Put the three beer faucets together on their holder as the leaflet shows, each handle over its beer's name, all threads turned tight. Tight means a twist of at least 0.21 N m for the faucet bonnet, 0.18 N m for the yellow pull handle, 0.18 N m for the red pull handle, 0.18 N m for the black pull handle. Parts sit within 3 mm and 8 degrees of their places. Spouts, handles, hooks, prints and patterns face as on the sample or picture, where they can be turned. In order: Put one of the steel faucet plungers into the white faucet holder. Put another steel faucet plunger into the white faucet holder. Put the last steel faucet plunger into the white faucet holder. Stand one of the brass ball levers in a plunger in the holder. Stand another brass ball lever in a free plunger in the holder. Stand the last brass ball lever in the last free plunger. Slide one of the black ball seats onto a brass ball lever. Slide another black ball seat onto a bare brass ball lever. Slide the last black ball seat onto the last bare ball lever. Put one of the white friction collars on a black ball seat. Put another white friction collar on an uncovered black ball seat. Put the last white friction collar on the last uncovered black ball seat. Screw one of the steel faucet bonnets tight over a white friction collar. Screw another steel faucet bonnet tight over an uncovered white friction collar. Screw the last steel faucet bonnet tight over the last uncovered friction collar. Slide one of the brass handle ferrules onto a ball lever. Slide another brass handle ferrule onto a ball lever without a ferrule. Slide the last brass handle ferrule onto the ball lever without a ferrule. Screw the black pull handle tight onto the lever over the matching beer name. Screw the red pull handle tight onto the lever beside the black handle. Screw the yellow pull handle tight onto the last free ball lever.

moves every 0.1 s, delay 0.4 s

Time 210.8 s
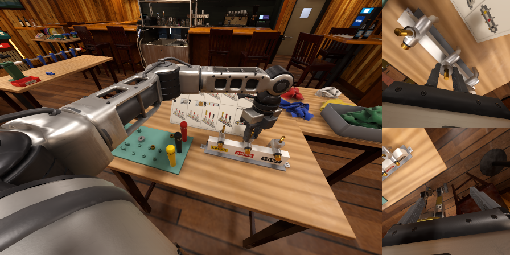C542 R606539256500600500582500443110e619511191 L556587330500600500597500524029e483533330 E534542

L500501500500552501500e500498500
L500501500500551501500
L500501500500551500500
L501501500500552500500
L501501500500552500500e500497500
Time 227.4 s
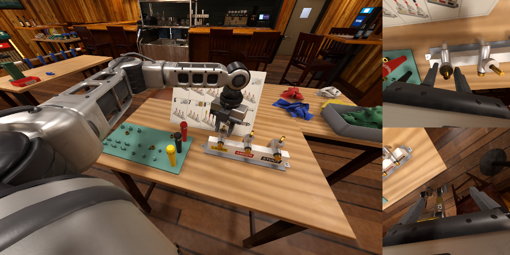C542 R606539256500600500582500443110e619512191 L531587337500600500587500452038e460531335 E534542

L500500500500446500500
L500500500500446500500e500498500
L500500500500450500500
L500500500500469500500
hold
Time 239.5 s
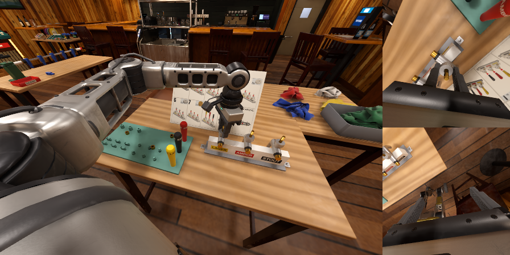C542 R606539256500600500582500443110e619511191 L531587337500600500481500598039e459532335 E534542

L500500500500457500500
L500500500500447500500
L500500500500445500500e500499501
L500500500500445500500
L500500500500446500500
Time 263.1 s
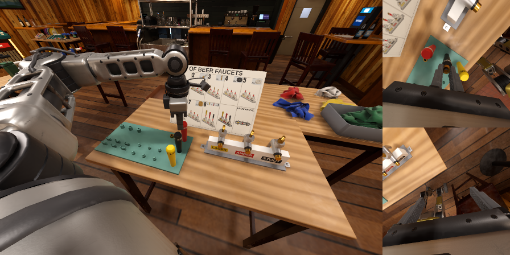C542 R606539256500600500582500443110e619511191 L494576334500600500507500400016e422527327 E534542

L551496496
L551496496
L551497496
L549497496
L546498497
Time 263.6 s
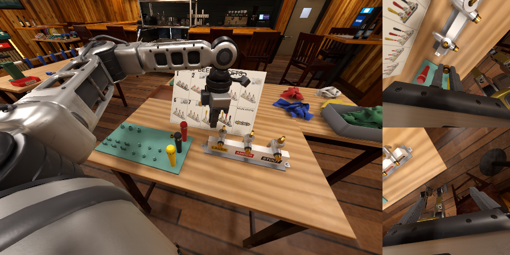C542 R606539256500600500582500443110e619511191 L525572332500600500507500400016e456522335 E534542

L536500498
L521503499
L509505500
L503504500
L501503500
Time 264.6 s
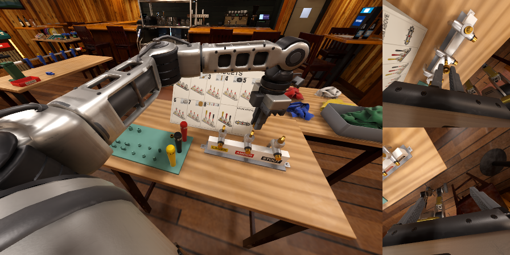C542 R606539256500600500582500443110e619511191 L556572330500600500507500400016e484523329 E534542

L499506500
L499511500
L500512500
L500509500
L500509500
L500509500
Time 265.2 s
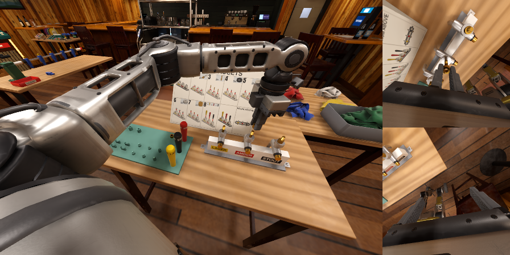C542 R606539256500600500582500443110e619511191 L556573330500600500507500400016e483523330 E534542

L500512500
L500514500
L500512500
L500507501
L500503500
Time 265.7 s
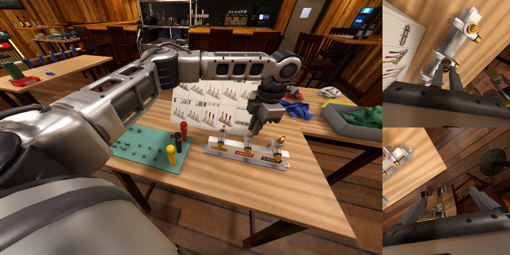C542 R606539256500600500582500443110e619511191 L555579329500600500507500400016e483526330 E534542

L500501500
hold
hold
L500500500500500500512
hold
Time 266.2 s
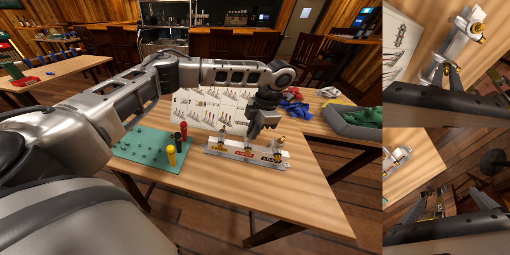C542 R606539256500600500582500443110e619511191 L556584330500600500507500400016e483528330 E534542

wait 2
L499496500
L497489500
L487482500500502500500e486489504
L473479499500505499500e472486508
L462480499500507499500
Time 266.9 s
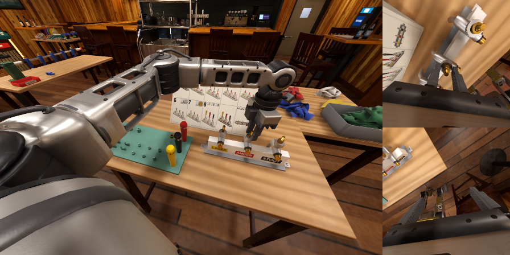C542 R606539256500600500582500443110e619511191 L555584330500600500507500400028e483528330 E534542

L455484500500508499500
L452489503499509498500
L451493507499509498500
L451498511500509499500
L452502515500509499500
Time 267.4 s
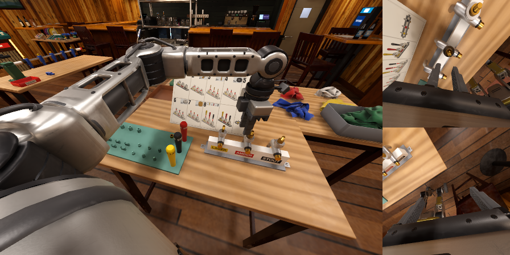C542 R606539256500600500582500443110e619511191 L545575329502600500500500400028e472523333 E534542

L453505518499509499500e450503491
L454508520499509499500
L456509521500509499500
L456510522500509499500
L456511523499509499500
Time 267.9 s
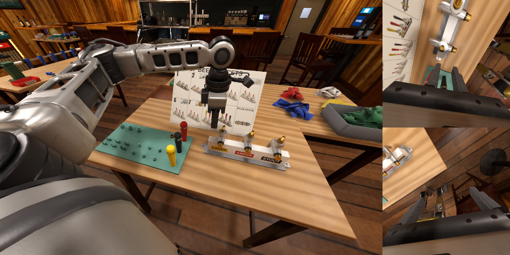C542 R606539256500600500582500443110e619511191 L516572335505600499482500402028e438525333 E534542

L457512524499508499500
L460516522500508499500
L464524519500508499500
L475535513499506499500
L489544506
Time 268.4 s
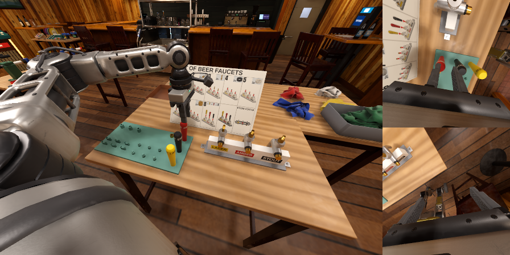C542 R606538256500600500582500443110e619511191 L493577346508600497467500406028e420528326 E534542

L499547501e501506501
L503544499501500500500e506505504
L504534498
L502522499
L502512500
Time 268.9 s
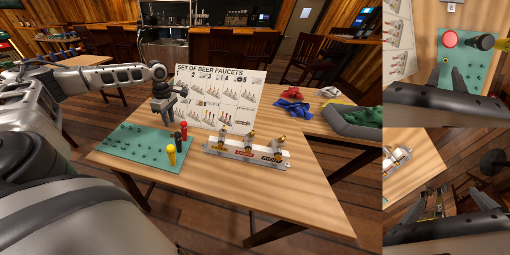C542 R606538256500600500582500443110e619511191 L478593354509599495456499410028e411533320 E534542

L501506500
hold
L500501500
hold
hold
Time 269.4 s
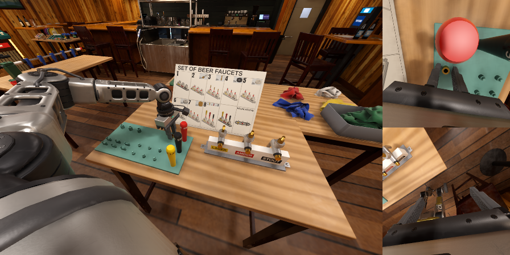C542 R606539256500600500582500443110e619511191 L479610354509599495456500410028e413536321 E534542

hold
L500500500500500500472
hold
hold
hold
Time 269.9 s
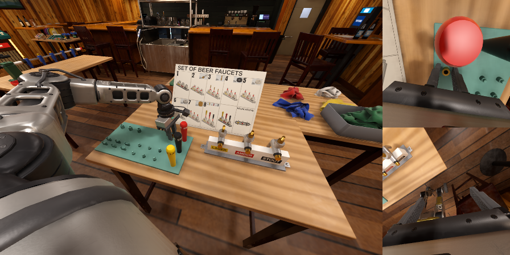C542 R606539256500600500582500443110e619511191 L479610354509599496456500410028e414536322 E534542

L500495500
L499486500
L497474501
L496461502
L499453501
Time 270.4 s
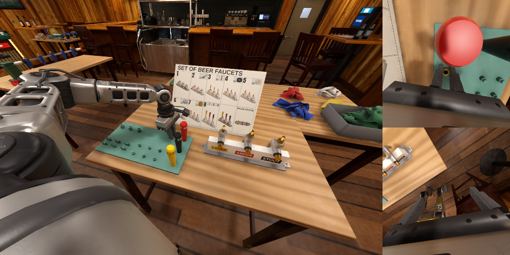C542 R606539256500600500582500443110e619511191 L479610354509599496456500410016e414536322 E534542

L504450499
L515453496
L527458491
L537466488e526488516
L543474486e531489518
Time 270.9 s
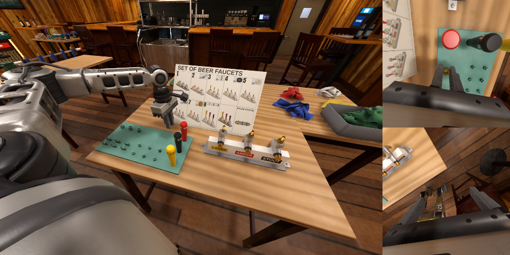C542 R606539256500600500582500443110e619511191 L478591354510599496456500410016e411533320 E534542

L547482485e536491518
L549489483e540493517
L550494483e540492514
L551497483
L549500484
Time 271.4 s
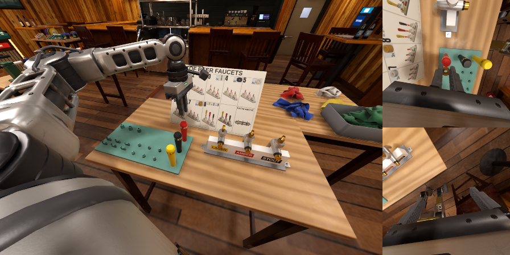C542 R606539256500600500582500443110e619511191 L496571348509599496456500410016e421527327 E534542

L546502485
L537504487
L524505492
L511505496
L503504499
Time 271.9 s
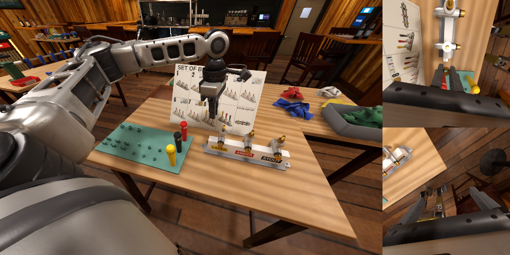C542 R606538256500600500582500443110e619511191 L523569339509600496456500410016e445523334 E534542

L500503500
hold
L500501500
hold
hold
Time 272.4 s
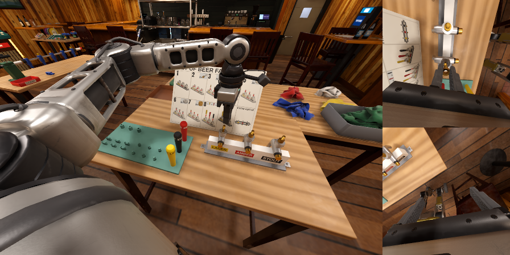C542 R606538256500600500582500443110e619511191 L533571336509599496456500410016e456524335 E534542

hold
L500506500
L500511500
L500512500
L500509500
L500508500
L500509500
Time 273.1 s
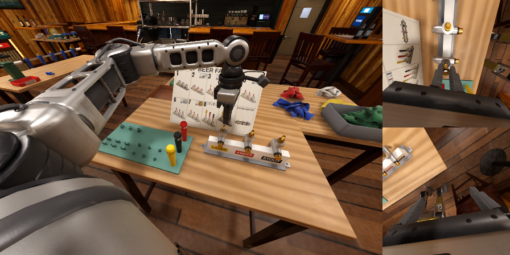C542 R606538256500600500582500443110e619511191 L533573336509599496456500410016e456525335 E534542

L500512500
L500514500e498502500
L500512500
L500507500
L500503500
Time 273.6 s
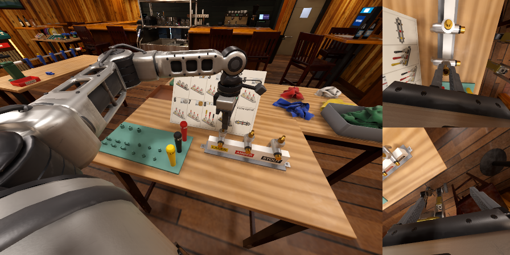C542 R606538256500600500582500443110e619511191 L533578336509599496456500410016e456527335 E534542

hold
hold
L500500500500500500512
hold
hold
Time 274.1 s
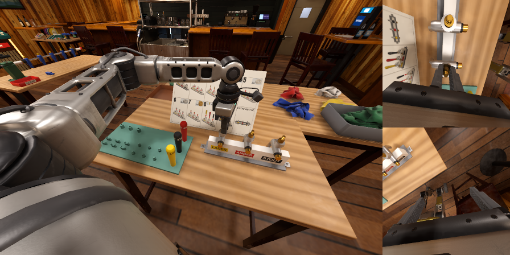C542 R606538256500600500582500443110e619511191 L533583336509599496456500410016e455529335 E534542

hold
L500499500
L499492500500499500500
L498484500500497500500
L495483500500491500500
L492487500500486501503
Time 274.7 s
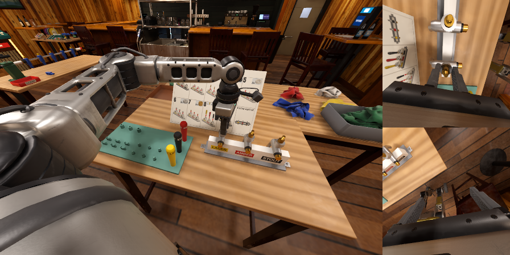C542 R606538256500600500582500443110e619511191 L533583336509599496456500410028e455529335 E534542

L490493499500483501500
L489496499500482501500
L489497500500482500500
L489497500500481500500
L489497500500481501500
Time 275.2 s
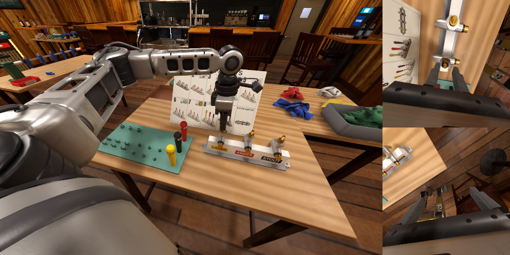C542 R606538256500600500582500443110e619511191 L530577336509600497471500404031e453526335 E534542

L489497500500482501500
L489497499500482501500e491494498
L489497499500482501503
L489497500500482501500
L489498500499482501500
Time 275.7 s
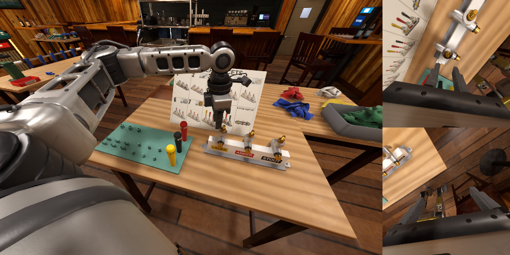C542 R606538256500600500582500443110e619511191 L524575336509600501506500400031e447525334 E534542

L489498499499481501500
L489497499500481500500
L489497499500482500500
L489497500499482501500
L489497500499482501500
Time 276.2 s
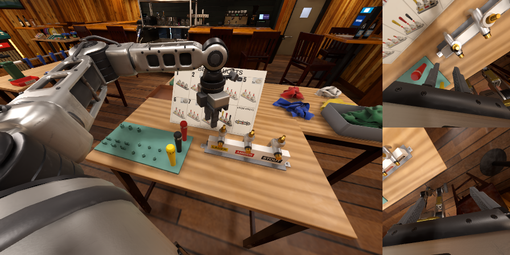C542 R606538256500600500582500443110e619510191 L518573336506600503540500409034e443523333 E534542

L489497499499482501503
L489498499500482500500
L489498499500482500500e491496497
L489499499499482501500
L489500499499481501500
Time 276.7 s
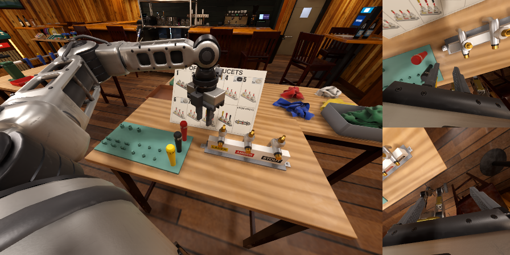C542 R606538256500600500582500443110e619510191 L511571335504600504570500428034e438523332 E534542

L489501499499481501500
L490501499499482500500
L490502499499482500503
L490503499499482500500
L490504499500482500500
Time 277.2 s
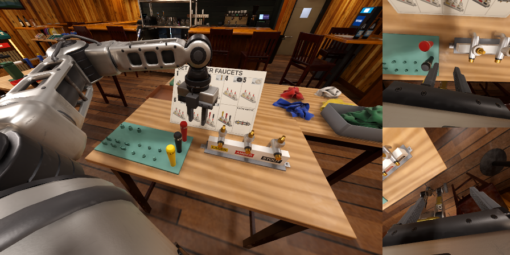C542 R606538256500600500582500443110e619511191 L505571335502600504590500457037e433522331 E534542

L490504500500482500500
L491505499499482500500
L491506499499482500500
L491506499499481500500
L491506499499481500500e492498496
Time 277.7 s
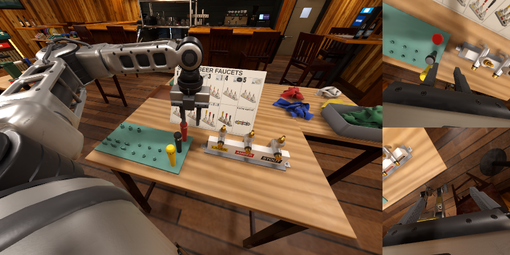C542 R606538256500600500582500443110e619511191 L500573334501600504600500491040e428523329 E534542

L491507499499482500500e492499496
L491507499499482500503
L491507499499482500500
L491506500500482500500
L491507499500482500500
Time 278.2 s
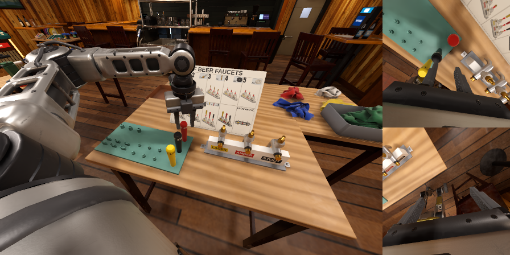C542 R606539256500600500582500443110e619511191 L495576334500600502596500526040e424525327 E534542

L492509499499482500500
L493517499499484499500
L494525500500488499500
L496523500500494500500
L499516500
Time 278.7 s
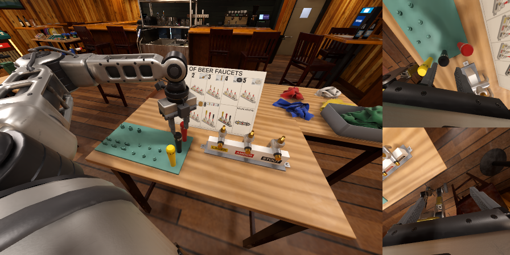C542 R606539256500600500582500443110e619511191 L490580333499600501582500558043e419526325 E534542

L500509500
L500505500
L500502500
L500501500
hold
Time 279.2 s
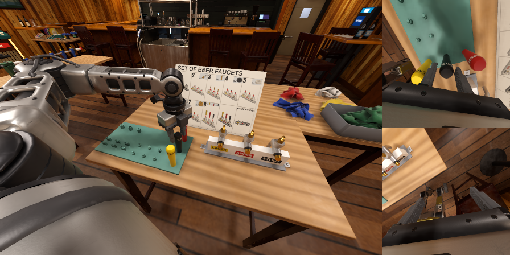C542 R606539256500600500582500443110e619511191 L488591333500600500572500569043e416530324 E534542

hold
L500500500500500500460
L500500500500500500460
L500500500500500500469
hold
L500499500
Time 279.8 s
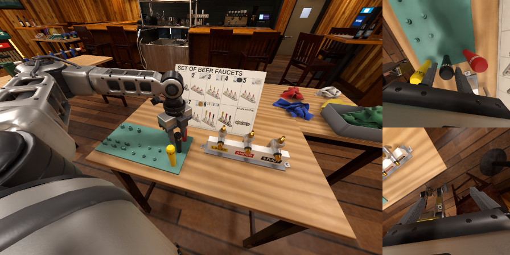C542 R606539256500600500582500443110e619511191 L488592333500600500572500569031e417530324 E534542

L500492500
L503484499
L514479496500498500500
L526477493500496500500e525489513
L536476490500495500500e533485516
L542475488500495500500
